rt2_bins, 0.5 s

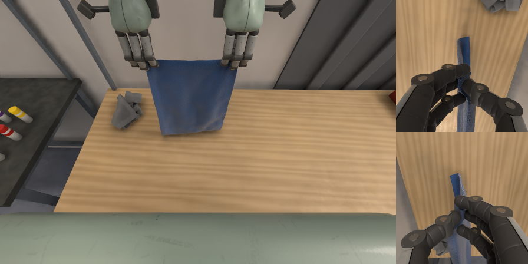R 497 -87 1157, 0 1 -100, -100 -1 0, 2, tips 0 -10 144, 23 0 145, 0 10 148, -23 -2 145. L 495 131 1155, -1 0 -100, 100 0 -1, 2, tips 0 9 143, 23 1 144, 0 -11 147, -23 0 145. Base. Head 0 57. Camera 125 0 1405, 54 0 -84, 0 -100 0

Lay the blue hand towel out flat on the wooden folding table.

0 128 128 128 128 128 128 255 128 128 128 128 128 128 128 128 128 128 128 128 127 127 129 128 128 128 255 128 128 128 128 128 128 128 128 128 128 128 128 128 128 128 128 128
